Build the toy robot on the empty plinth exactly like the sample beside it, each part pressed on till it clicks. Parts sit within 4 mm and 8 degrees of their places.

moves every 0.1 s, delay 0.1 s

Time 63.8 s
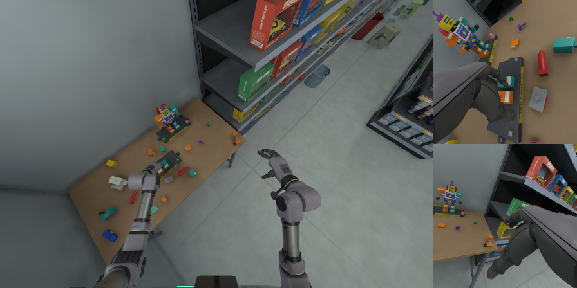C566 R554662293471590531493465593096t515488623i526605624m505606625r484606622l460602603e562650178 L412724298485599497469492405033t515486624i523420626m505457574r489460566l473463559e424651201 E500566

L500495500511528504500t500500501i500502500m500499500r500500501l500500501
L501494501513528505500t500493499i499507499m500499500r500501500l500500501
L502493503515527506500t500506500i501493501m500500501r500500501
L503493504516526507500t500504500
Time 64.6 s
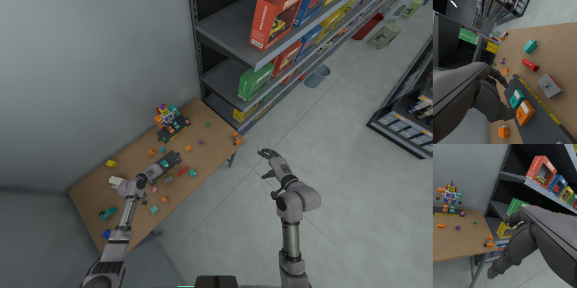C566 R554662293471590531493465593096t515488623i526605624m505606625r484606622l460602603e562650178 L414718302484585549412510453031t515485624i523422626m505456574r489460566l473462560e411646195 E500566

L504497503511512505500
hold
L501500501
L500500500500500500500
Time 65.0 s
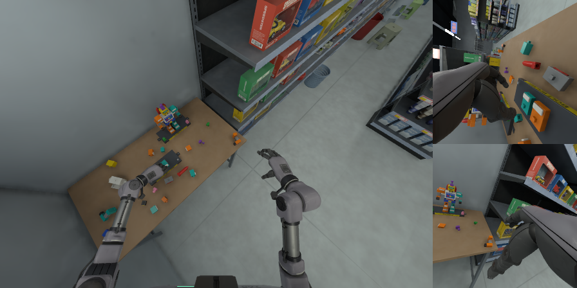C566 R554662293471590531493465593096t515488623i526605624m505606625r484606622l460602603e562650178 L415716304487577563406510467031t515485624i523422626m505456574r489460566l473462560e409645195 E500566

B501501500
B507507499
B516516499
B527527498
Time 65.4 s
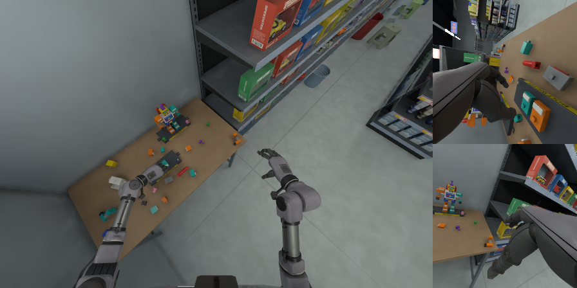C566 R554662293471590531493465594096t515488623i526605624m505606625r484606622l460602603e562650179 L415716303487577563406511467031t515485624i523422626m505456574r489460566l473462560e409645196 E500566

B535537498
B541543497
B543544497
B542543497
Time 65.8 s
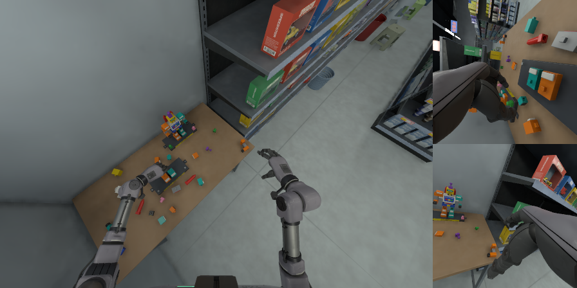C566 R554662293471590531493465593096t515488623i526605624m505606625r484606622l460602603e562650178 L415716304487577563406510467031t515485624i523422626m505456574r489460566l473462560e409645196 E500566

B537538497
B529530498
B519520499
B508509499
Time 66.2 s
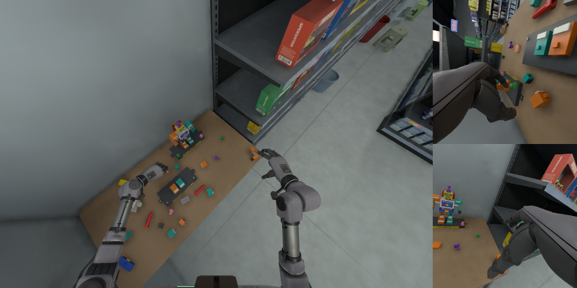C566 R554662294471590532493465593096t515488623i526605624m505606625r484606622l460602603e562650178 L415716304487577563406510467031t515485624i523422626m505456574r489460566l473462560e409646195 E500566

hold
hold
hold
hold
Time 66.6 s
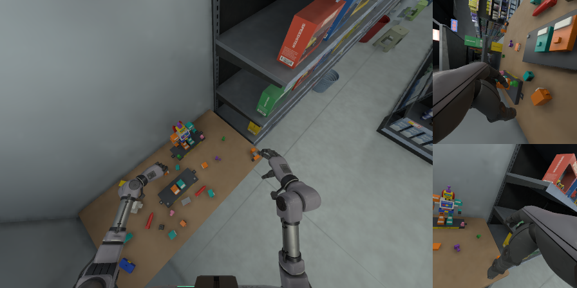C566 R554662293471590531493465594096t515488623i526605624m505606625r484606622l460602603e562650179 L415716304487577563406511467031t515485624i523422626m505456574r489460566l473462560e409645196 E500566

hold
hold
L499519501
L498536502
L500535502
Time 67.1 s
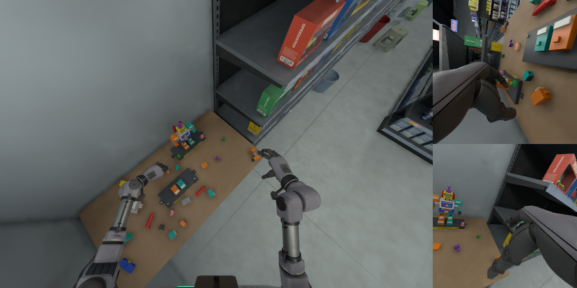C566 R554662293471590531493465593096t515488623i526605624m505606625r484606622l460602603e562650178 L415721304487577563406510467031t515485624i523422626m505456574r489460566l473462560e411647200 E500566

L500522501
L499511500
hold
hold
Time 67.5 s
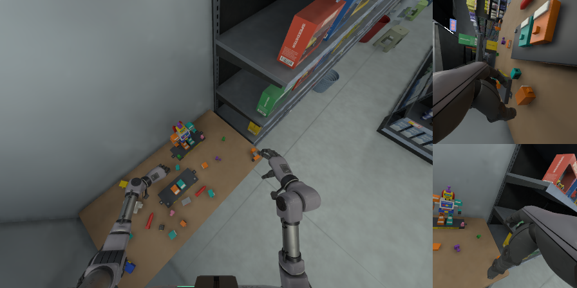C566 R554662293471590531493465593096t515488623i526605624m505606625r484606622l460602603e562650178 L415730305487577563406511467031t515485624i523422626m505456574r489460566l473462560e413647204 E500566

hold
hold
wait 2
L502513496
L504525493t500497500i500502500
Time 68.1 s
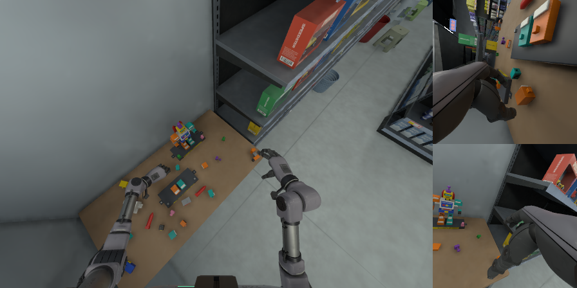C566 R554662293471590531493465593096t515488623i526605624m505606625r484606622l460602603e562650178 L415731304487577563406510467031t515485624i523422626m505456574r489460566l473462560e413647204 E500566

L504527494t500494500i500505500
L502519498t500494500
L500511500t500495500i500505500
Lt500496500i500505500
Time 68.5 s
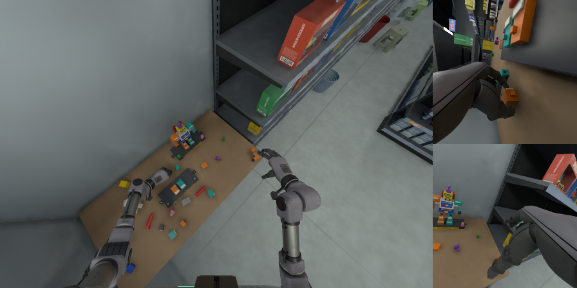C566 R554662293471590531493465593096t515488623i526605624m505606625r484606622l460602603e562650178 L416740303487577563406511467022t515479624i523427626m505456574r489460566l473462560e415648210 E500566

Lt500496500i500505500
Lt500496500i500505500
Lt500496500i500505500
Lt500497499i500503499l500500499
Lt501492498i500508498m500500498r500500498l500500498
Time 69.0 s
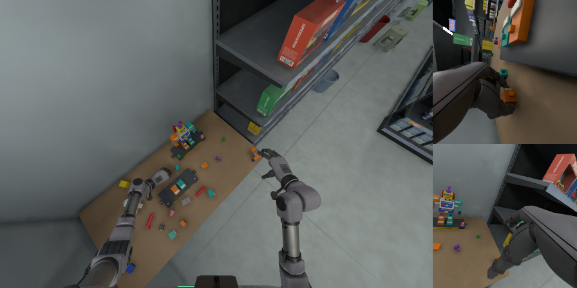C566 R554662293471590531493465593096t515488623i526605624m505606625r484606622l460602603e562650178 L416740303487577563406511467017t515476625i522432626m505456574r489460566l473462560e415648210 E500566

L500498500t501486496i499513496m500500497r500500497l500500497
L500488499m500500497r500500497
L501477495498500500500t502486497i499514496m500500497r500500497l500500498
L506471481492500498500m500500497r500500497l500500498
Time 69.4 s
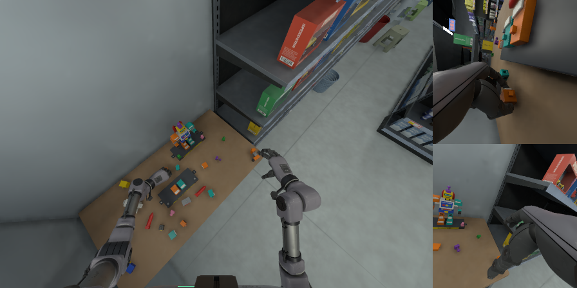C566 R554662293471590531493465593096t515488623i526605624m505606625r484606622l460602603e562650178 L416737302487577562406510467015t514474624i522432625m505456571r489460563l473462557e414648205 E500566

L511469467486499496500m500500497r500500497l500500498
L515473457482499496500m500500497r500500497l500500498
L516477452480499495500
L517482452480499495500m500500497r500499497l500499498
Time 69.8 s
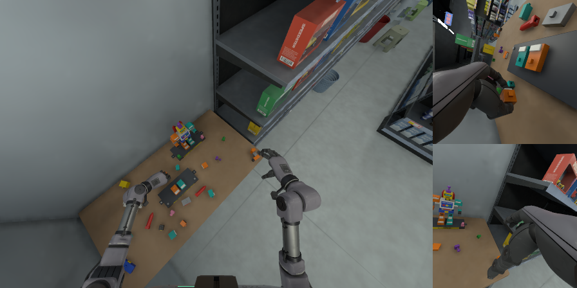C566 R554662293471590531493465594096t515488623i526605624m505606625r484606622l460602603e562650178 L421725287490589545407508465015t514474624i522432625m505456567r489460559l473462554e413646187 E500566

L516485451479500495500
L517487449478500495500m500500497r500499498l500499498
L517488449478500494500
L518490449478500494500t503486497m500499498r500499499l500499499
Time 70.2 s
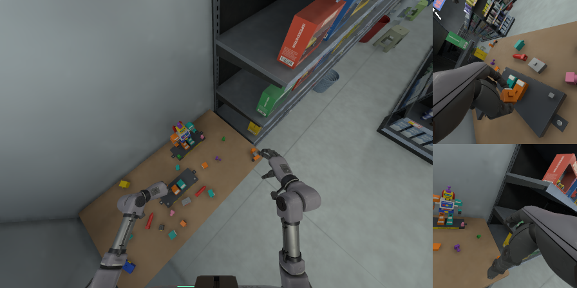C566 R554662293471590531493465593096t515488623i526605624m505606625r484606622l460602603e562650178 L428719266496599517407503462015t514474624i522432625m505456564r488459557l473461552e411642175 E500566

L517491450478500494500
L518493449478499494500
L517495449478499494500
L518497449478500494500
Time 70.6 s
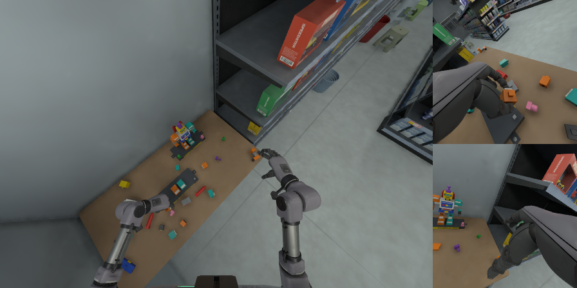C566 R554662293471590531493465593096t515488623i526605624m505606625r484606622l460602603e562650178 L435715243504599486408498461015t514474624i522432625m505455563r488458556l472461552e411638167 E500566

L518499449477500494500
L518501449477500495500
L518502448477500495500
L518504448478499494500
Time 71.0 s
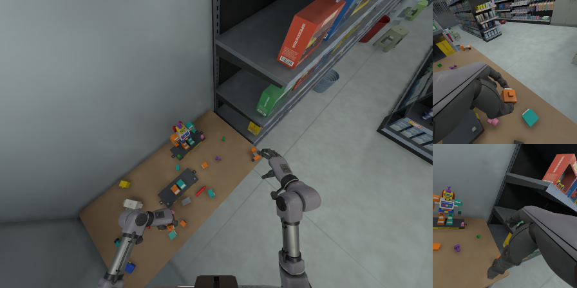C566 R554662293471590531493465593096t515488623i526605624m505606625r484606622l460602603e562650178 L443715221511589456408492462015t514474624i522432625m505455563r488458556l472461552e416637162 E500566

L518506448478499494500
L517509450478500494500
L516511454480500495500
L510508471488500497500
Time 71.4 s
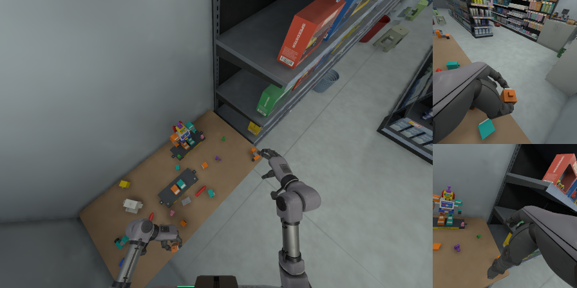C566 R554662293471590531493465593096t515488623i526605624m505606625r484606622l460602603e562650178 L450717198518570431407488464015t514474624i522432625m505455563r488458556l472461552e424638158 E500566

L504503488495500499500
hold
hold
hold
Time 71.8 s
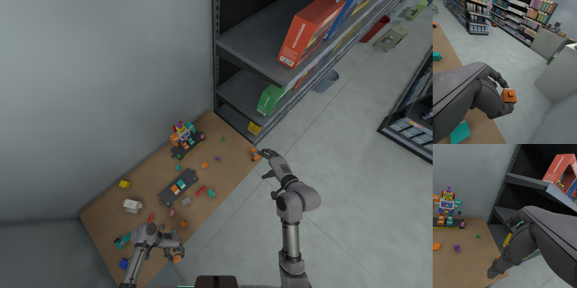C566 R554662293471590531493465593096t515488623i526605624m505606625r484606622l460602603e562650178 L452718193519564426407487465015t514474624i522432625m505455563r488458556l472461552e425638158 E500566

B500501495
B501504487
Lt504486497i499515496r500499500l500499499 B502509477
B504513468
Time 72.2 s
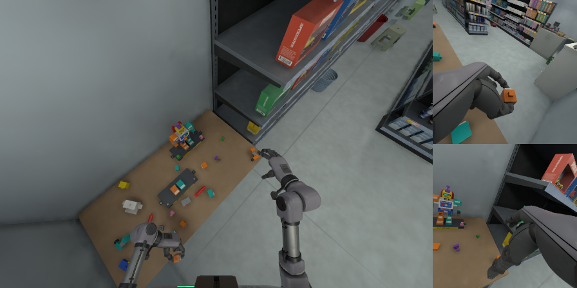C566 R554662293471590531493465593096t515488623i526605624m505606625r484606622l460602603e561650178 L452718193519564426407487465015t514474624i522432625m505455563r488458556l472461552e424638159 E500566

B505516459
B506519450
B507521442
B509524435
